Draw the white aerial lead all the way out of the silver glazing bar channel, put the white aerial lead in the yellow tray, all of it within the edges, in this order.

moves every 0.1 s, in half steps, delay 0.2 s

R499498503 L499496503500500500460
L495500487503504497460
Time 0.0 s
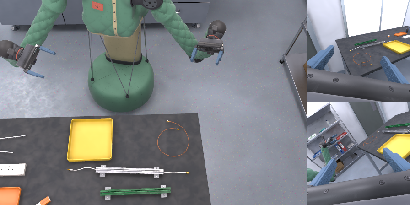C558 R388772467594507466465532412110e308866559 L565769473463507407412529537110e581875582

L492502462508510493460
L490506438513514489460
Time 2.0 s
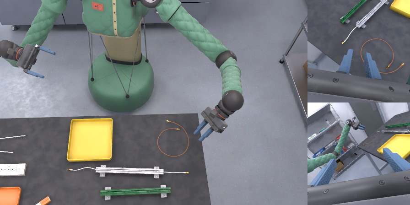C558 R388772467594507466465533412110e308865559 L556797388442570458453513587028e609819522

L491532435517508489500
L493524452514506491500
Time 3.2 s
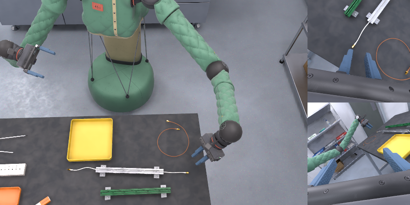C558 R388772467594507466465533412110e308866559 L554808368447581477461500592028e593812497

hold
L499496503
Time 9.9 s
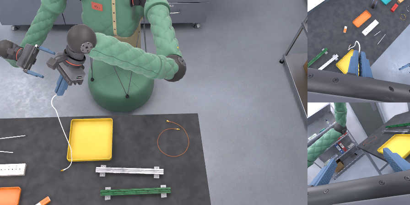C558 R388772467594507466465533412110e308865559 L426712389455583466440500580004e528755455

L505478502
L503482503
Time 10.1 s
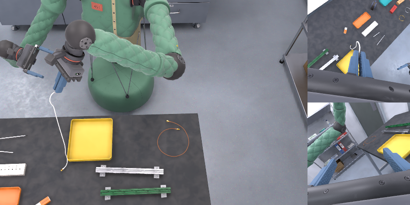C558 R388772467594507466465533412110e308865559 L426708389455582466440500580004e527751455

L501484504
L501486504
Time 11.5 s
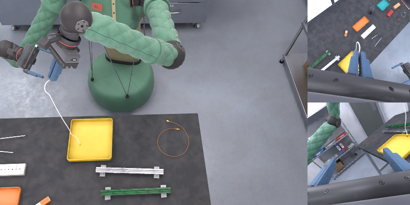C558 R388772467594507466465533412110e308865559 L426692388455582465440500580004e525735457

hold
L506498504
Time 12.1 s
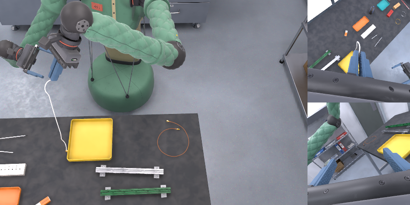C558 R388772467594507466465533412110e308865559 L427693389455582465440500580004e526736457

hold
hold
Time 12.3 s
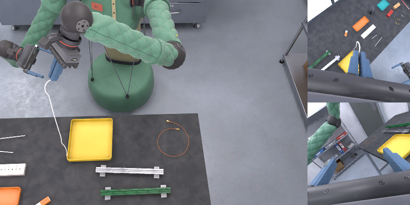C558 R388772467594507466465533412110e308865559 L427693389455582465440500580004e526736457

hold
hold
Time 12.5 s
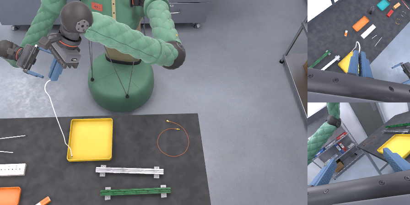C558 R388772467594507466465533412110e308865559 L427693389455582465440500580004e526736457

hold
hold
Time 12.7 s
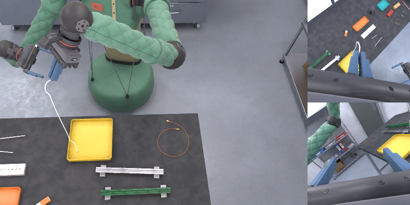C558 R388772467594507466465533412110e308865559 L427693389455582465440500580004e526736457

hold
hold
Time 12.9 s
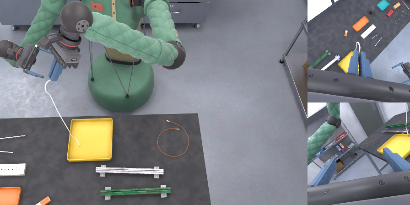C558 R388772467594507466465533412110e308865559 L427693389455582465440500580004e526736457

hold
hold
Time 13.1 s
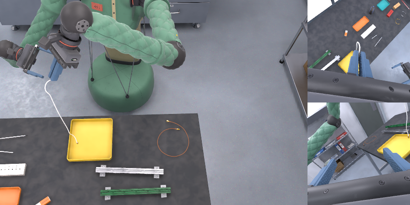C558 R388772467594507466465533412110e308865559 L427693389455582465440500580004e526736457

hold
hold
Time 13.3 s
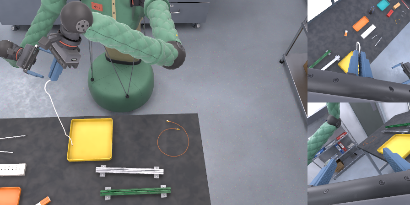C558 R388772467594507466465533412110e308865559 L427693389455582465440500580004e526736457

hold
hold
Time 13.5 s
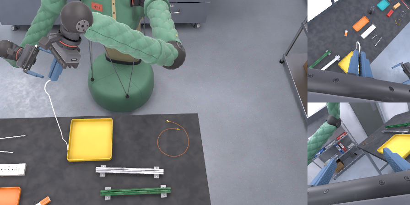C558 R388772467594507466465533412110e308865559 L427693389455582465440500580004e526736457

hold
hold
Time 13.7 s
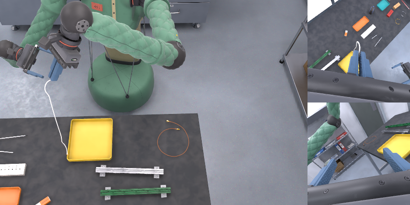C558 R388772467594507466465533412110e308865559 L427693389455582465440500580004e526736457

hold
hold
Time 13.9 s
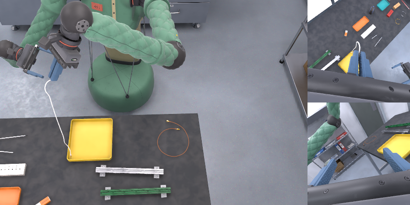C558 R388772467594507466465533412110e308865559 L427693389455582465440500580004e526736457

hold
hold
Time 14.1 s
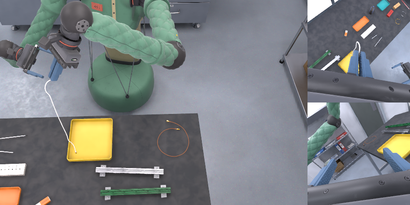C558 R388772467594507466465533412110e308865559 L427693389455582465440500580004e526736457

hold
hold
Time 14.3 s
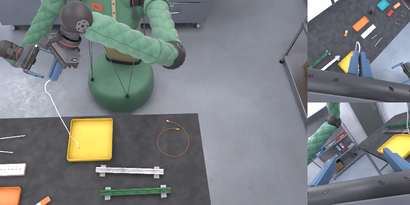C558 R388772467594507466465533412110e308865559 L427693389455582465440500580004e526736457

hold
hold
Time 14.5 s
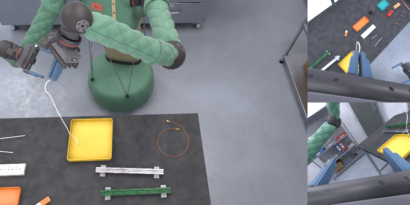C558 R388772467594507466465533412110e308865559 L427693389455582465440500580004e526736457

hold
hold
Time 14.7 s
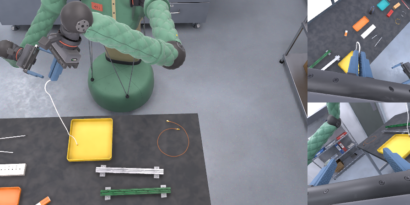C558 R388772467594507466465533412110e308865559 L427693389455582465440500580004e526736457

hold
hold
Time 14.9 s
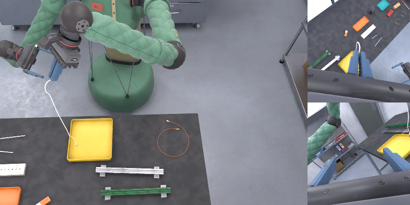C558 R388772467594507466465533412110e308865559 L427693389455582465440500580004e526736457

hold
hold
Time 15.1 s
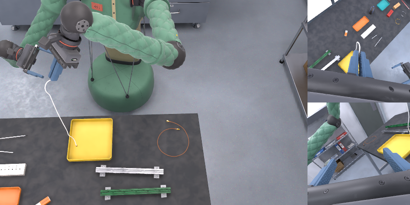C558 R388772467594507466465533412110e308865559 L427693389455582465440500580004e526736457

hold
hold
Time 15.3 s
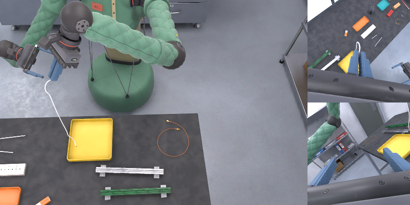C558 R388772467594507466465533412110e308865559 L427693389455582465440500580004e526736457

hold
hold
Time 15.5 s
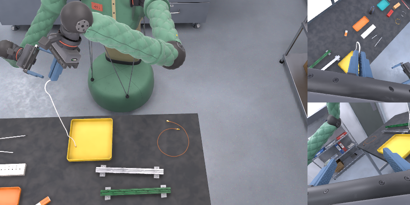C558 R388772467594507466465533412110e308865559 L427693389455582465440500580004e526736457

hold
hold
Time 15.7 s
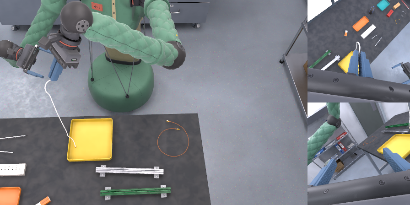C558 R388772467594507466465533412110e308865559 L427693389455582465440500580004e526736457

hold
hold
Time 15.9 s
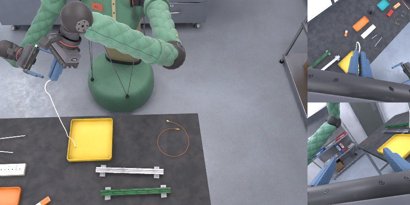C558 R388772467594507466465533412110e308865559 L427693389455582465440500580004e526736457

hold
hold
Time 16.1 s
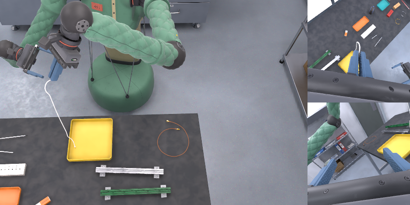C558 R388772467594507466465533412110e308865559 L427693389455582465440500580004e526736457

hold
hold
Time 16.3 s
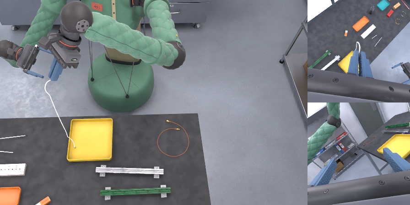C558 R388772467594507466465533412110e308865559 L427693389455582465440500580004e526736457

hold
hold
hold
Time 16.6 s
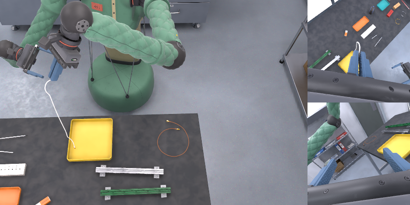C558 R388772467594507466465533412110e308865559 L427693389455582465440500580004e526736457

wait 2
L504518499
L509540497
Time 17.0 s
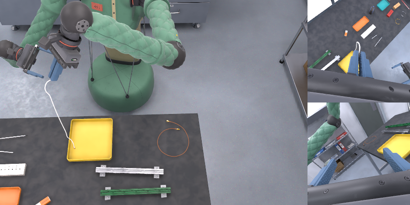C558 R388772467594507466465533412110e308865559 L427693389455582465440500580004e526736457

L527544492
L550534490
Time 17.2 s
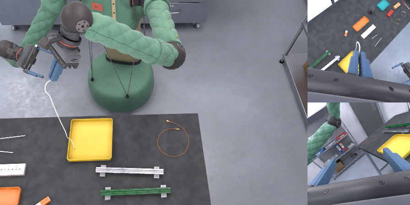C558 R388772467594507466465533412110e308865559 L427694389455582465440501580004e526737457

L575526489
L594520489502498499500
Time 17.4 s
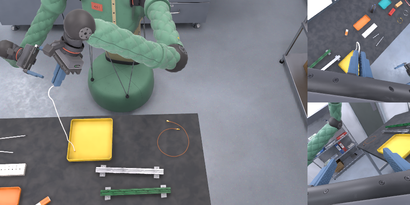C558 R388772467594507466465533412110e308865559 L429700387455582465439501580004e530741457

L605516489e557534511
L603518490
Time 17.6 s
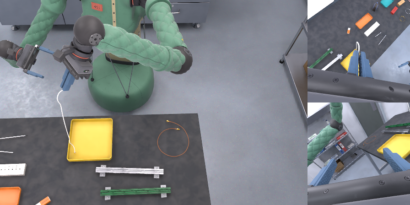C558 R388772467594507466465533412110e308865559 L437703386455582465440501580004e536744458

L600522493500498500500
L599524502
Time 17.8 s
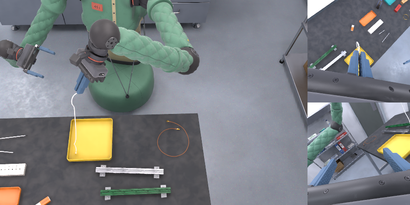C558 R388772467594507466465533412110e307865559 L448705385455582465439500579004e543747459

L592534517502498499500
L573542537501496497500
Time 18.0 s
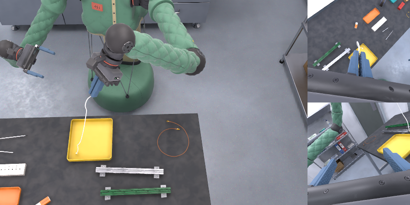C558 R388772467594507466465533412110e307865559 L459708384456582465438500579004e551751461

L524552553501496497500
L474554563502496499500
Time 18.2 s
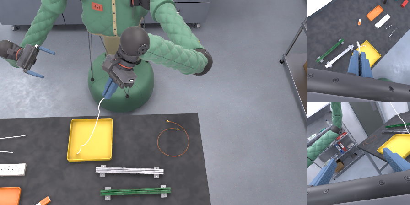C558 R388772467594507466465533412110e307865559 L469712385456583465438500578004e559754464

L437550560504496499500
R496498501 L419546553502496499500
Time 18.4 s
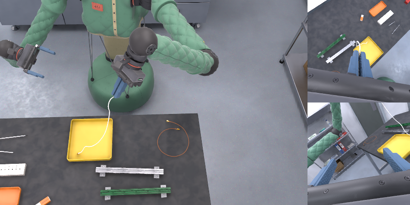C558 R388772467594507466465532412110e307865559 L473718391457583464436501577004e566759467

L415540548501496497500e459530481
L417540546502494499500e456526480
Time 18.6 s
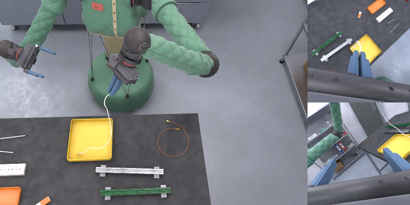C558 R388772467594507466465533412110e308865559 L467724397458583464435500576004e566763467

Re505504496 L416540544500494500500e457522482
L415542540500494500500e450524480
